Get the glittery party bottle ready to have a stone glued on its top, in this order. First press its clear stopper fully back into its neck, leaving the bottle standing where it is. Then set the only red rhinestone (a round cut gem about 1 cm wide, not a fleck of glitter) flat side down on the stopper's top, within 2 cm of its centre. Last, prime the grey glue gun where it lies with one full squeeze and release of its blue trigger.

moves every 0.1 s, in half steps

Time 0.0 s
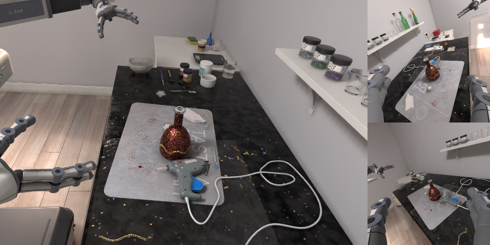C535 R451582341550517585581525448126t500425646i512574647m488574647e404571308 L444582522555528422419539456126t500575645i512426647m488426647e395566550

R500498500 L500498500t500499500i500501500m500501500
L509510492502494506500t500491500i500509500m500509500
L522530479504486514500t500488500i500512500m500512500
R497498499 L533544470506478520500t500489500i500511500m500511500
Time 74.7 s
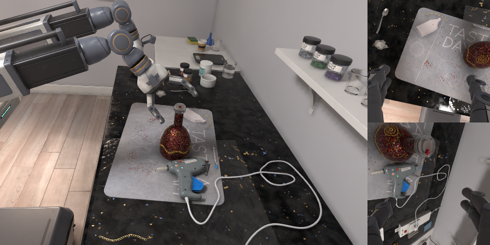C535 R505609427568573498570435528112t500435645i512564646m488564646e440570419 L474617497536593511525502403126t500575646i512426647m488426647e429567486

R499506469522532505500m500501500
R501508471522532505500
R503510472520532506500
R503512472520532506500
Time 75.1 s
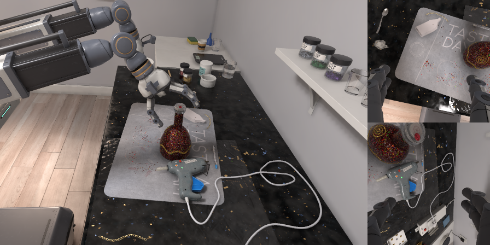C535 R505611421564576495576436499113t500434645i512564646m488564646e442570416 L474617497536593511525502403126t500575646i512426647m488426647e429567486

R503514475519532504500
R504514476521532503500
R505516478521534503500
R505518478519534504500
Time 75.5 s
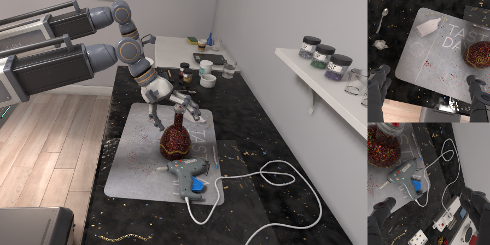C535 R506615416561579491574440471113t500434645i512564646m488565646e446572414 L474617497536593511525502403126t500575646i512426647m488426647e429567486

R506518480518534503500
R507518481518534503500
R505520482518534503500
R506520484518534503500
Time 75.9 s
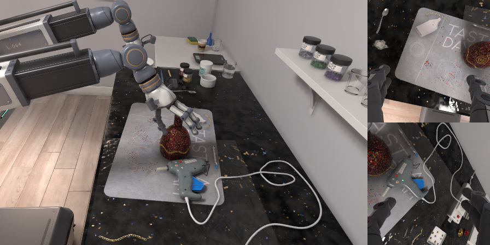C535 R508620412556582487565447445113t500434645i512564646m488565646e449574412 L474617497536593511525502403126t500575646i512426647m488426647e429567486

R507520486517534501500
R507522486517534501500
R509522487517534501500
R509522487517536501500
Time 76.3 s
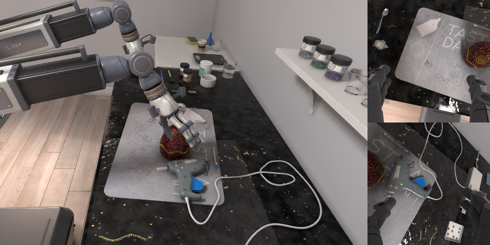C535 R510625409552584484548456424113t500434645i512564646m488565646e454578412 L474617497536593511525502403126t500575646i512426647m488426647e429567486

R508524490514536500500
R508524490514536500500
R509522492514536500500
R509522492514536500500
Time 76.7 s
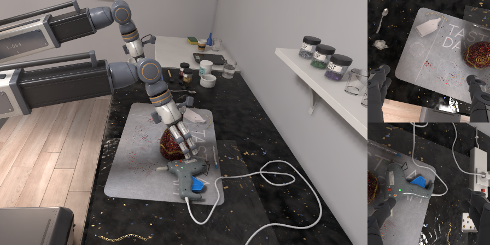C535 R512631407547586480525465410113t500434645i512564646m488565646e459581412 L474617497536593511525502403126t500575646i512426647m488426647e429567486

R508524495513536499500
R508524495513536499500
R508522497513536499500
R508522497512536497500
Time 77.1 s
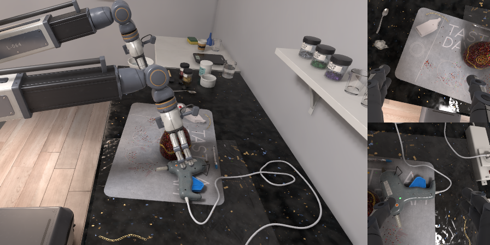C535 R514637406542588477499475403113t500434645i512564646m488565646e464585413 L474617497536593511525502403126t500575646i512426647m488426647e429567486

R508522497512536497500
R508522497512538497500
R508522497512538497500
R509522499511536495500
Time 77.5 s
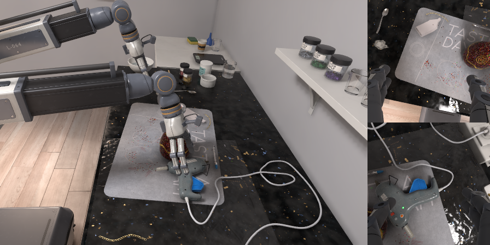C535 R516642405537589474471484406113t500434645i512564646m488565646e469589415 L474617497536593511525502403126t500575646i512426647m488426647e429567486

R507520500510536496500
R507518500510538496500
R506518501510538496500
R506518501508538495500
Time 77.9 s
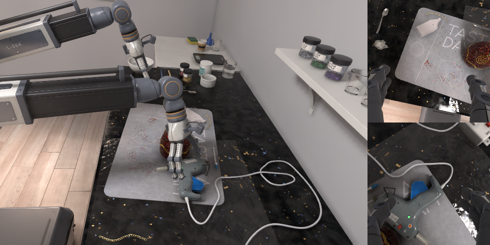C535 R518647405532590470446491416113t500434645i512564646m488565646e474592417 L474617497536593511525502403126t500575646i512426647m488426647e429567486

R507516503508538495500
R507514503508538495500
R504512502508538495500
R503508501506534494500
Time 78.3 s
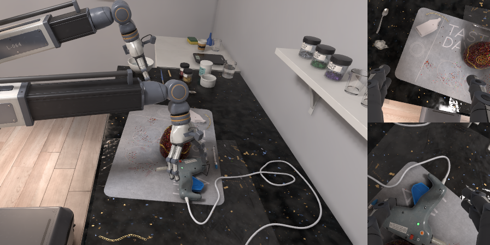C535 R519651406527591467424499435113t500434645i512564646m488565646e478595419 L474617497536593511525502403126t500575646i512426647m488426647e429567486

R500504500503522498500
R500500500502508499500
hold
hold
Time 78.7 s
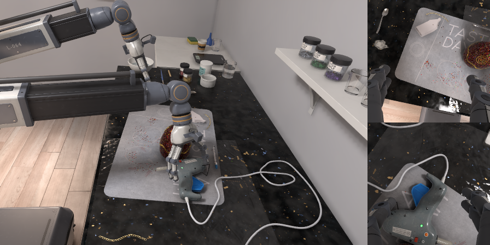C535 R520651406525591466420500440113t500434645i512564646m488565646e480596419 L474617497536593511525502403126t500575646i512426647m488426647e429567486

R502524489
R507550481
R509562480
R508558483
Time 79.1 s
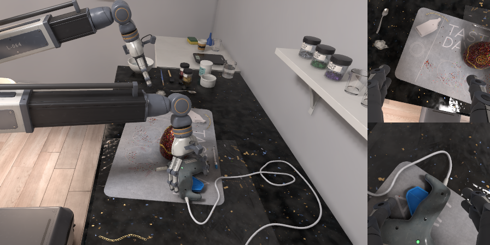C535 R521662403525591466420500440113t500434645i512564646m488565646e481604417 L474617497536593511525502403126t500575646i512426647m488426647e429567486

R506546487
R504534491
R501516494
hold
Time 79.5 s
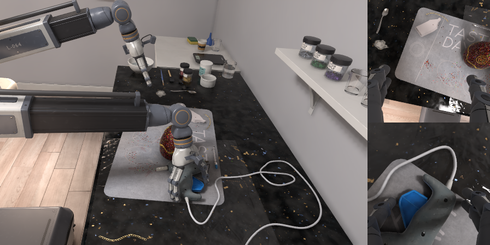C535 R522669401525591466420500440113t500434645i512564646m488565646e482611415 L474617497536593511525502403126t500575646i512426647m488426647e429567486

hold
R498496501
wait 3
R498496501
hold
hold
R497496499
hold
Rt500506500i500494500m500494500
hold
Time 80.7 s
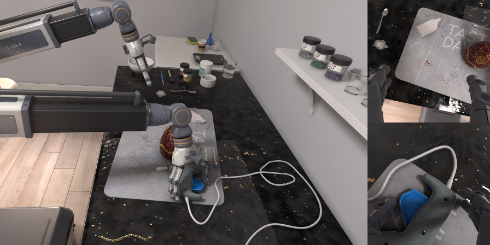C535 R522668401525591466420500440107t500437645i512561646m488562646e482610416 L474617497536593511525502403126t500575646i512426647m488426647e429567486

Ri500494500m500494500
Rt500502500i500494500m500494500
Rt500502500i500494500m500494500
Rt500502500i500494500m500494500
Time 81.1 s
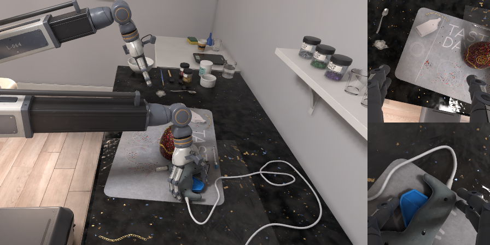C535 R522668401525591466420500440096t500441645i512554646m488554646e482610416 L474617497536593511525502403126t500575646i512426647m488426647e429567486

Rt500503500i500494500m500494500
Rt500504500i500494500m500494500
Rt500499500i500499500m500494500
Rm500494500
Rt500503500i500498500m500499500
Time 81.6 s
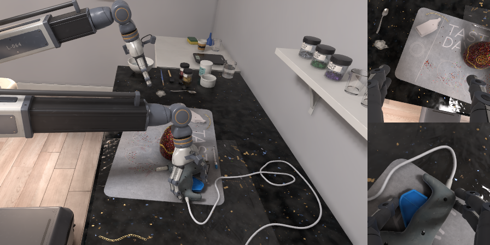C535 R522668401525591466420500440092t500440645i512552646m488548646e482610416 L474617497536593511525502403126t500575646i512426647m488426647e429567486

Rt500522500i500485500m500488500
Rt500538496i500472498m500474497
Rt500549491i500462494m500463493
Rt500542491i500465494m500465493
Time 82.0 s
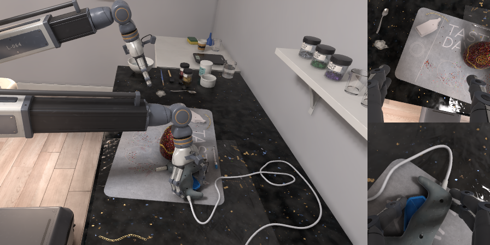C535 R522668401525591466420500440062t500459645i512538646m488538646e482611416 L474617497536593511525502403126t500575646i512426647m488426647e429567486

Rt500542488i500464491m500463490
Rt500538483i500469490m500462488
Rt500531485i500477492m500464488
Rt500532485i500479494
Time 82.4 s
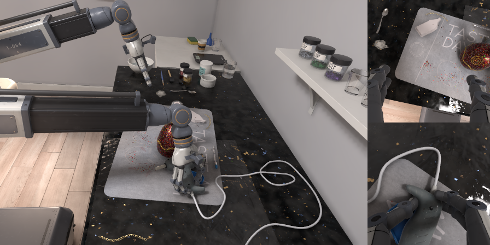C535 R522668401525591466420500440027t500477642i512516643m488526645e482611416 L474617497536593511525502403126t500575646i512426647m488426647e429567486

R499496498t500527488i500485495m500470490
R500496496t500522492i500489497m500474492
R499498491
R498498485
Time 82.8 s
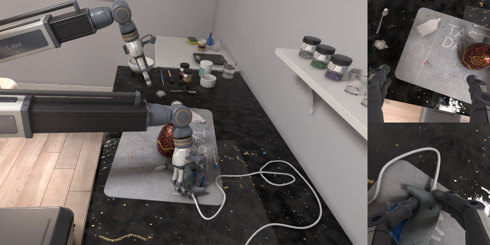C535 R522668400525591466420500440028t500475643i512516644m488525646e483610415 L474617497536593511525502403126t500575646i512426647m488426647e429567486

R498498482
R500498481
R500498481
R499498484
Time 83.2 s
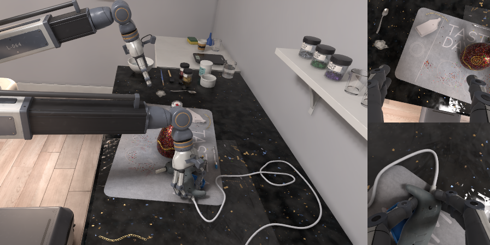C535 R523668396525591466420500440028t500475643i512516644m488525646e483610412 L474617497536593511525502403126t500575646i512426647m488426647e429567486

R498498489
hold
hold
Rt500526489i500489496m500474491
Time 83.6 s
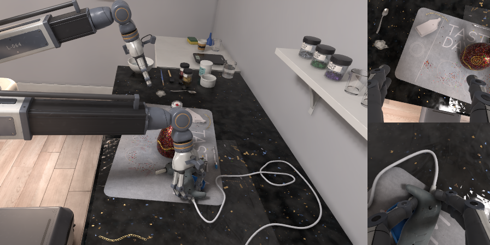C535 R522668396525591466420500440028t500475643i512515644m488525646e482610411 L474617497536593511525502403126t500575646i512426647m488426647e429567486

Rt500530487i500486495m500471489
R499498498t500516495i500493498m500484496
Rt500499500i500499500m500499500
R501496497t500498500i500501500m500501500
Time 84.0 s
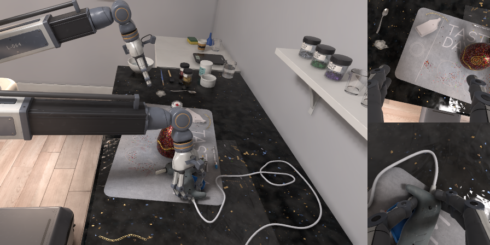C535 R522668395525591466420500440030t500473644i512516644m488526646e483610411 L474617497536593511525502403126t500575646i512426647m488426647e429567486

R501496494t500497500i500503500m500503500
R501492497t500497500i500504500m500503500
R499486498t500494501i500512501m500505500
R499478498t500493501i500513502
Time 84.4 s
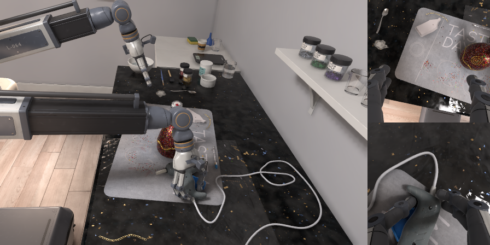C535 R523666395525591466420500440041t500469644i512524645m488530646e483609410 L474617497536593511525502403126t500575646i512426647m488426647e429567486

R499470498t500496501
R497460499t500499501i500506501
R494450499
R484440494m500501500
